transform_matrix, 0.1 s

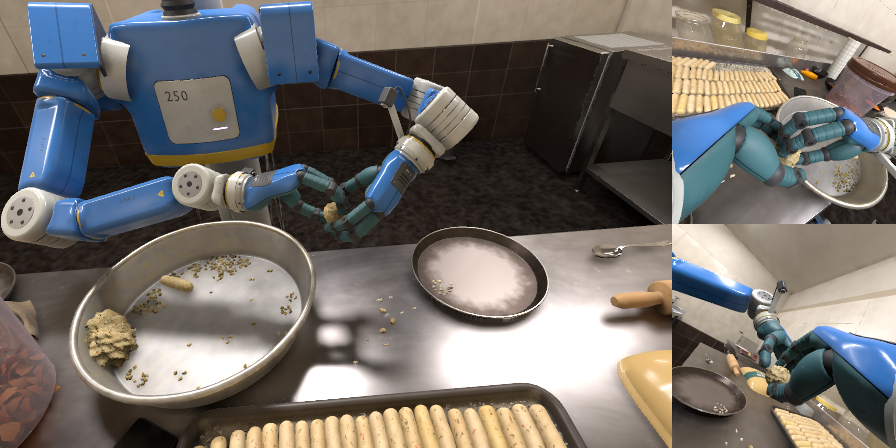R 462 251 180, 20 77 -60, 35 52 78, 25, tips 15 25 125, 21 66 126, 4 66 126. L 466 255 179, -34 -76 -56, -94 23 25, 54, tips 15 -12 125, 21 -81 126, 4 -82 125. Base. Camera 940 203 507, -80 9 -60, 14 99 -5
right matrix: -0.917 0.345 0.199 0.462 0.363 0.518 0.774 0.251 0.164 0.783 -0.601 0.180; gripper: 0.025; thumb: 0.015 0.025 0.125; index: 0.021 0.066 0.126; middle: 0.004 0.066 0.126
left matrix: 0.062 -0.938 -0.341 0.466 -0.610 0.234 -0.757 0.255 0.790 0.255 -0.558 0.179; gripper: 0.054; thumb: 0.015 -0.012 0.125; index: 0.021 -0.081 0.126; middle: 0.004 -0.082 0.125
base: 0.000 0.000 0.000

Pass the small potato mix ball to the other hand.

right matrix: -0.917 0.345 0.201 0.462 0.364 0.518 0.774 0.251 0.163 0.783 -0.600 0.180; gripper: 0.023; thumb: 0.015 0.027 0.124; index: 0.021 0.065 0.126; middle: 0.004 0.067 0.126
left matrix: 0.063 -0.938 -0.341 0.467 -0.610 0.234 -0.757 0.255 0.790 0.255 -0.558 0.179; gripper: 0.039; thumb: 0.015 -0.023 0.125; index: 0.021 -0.069 0.126; middle: 0.004 -0.070 0.125
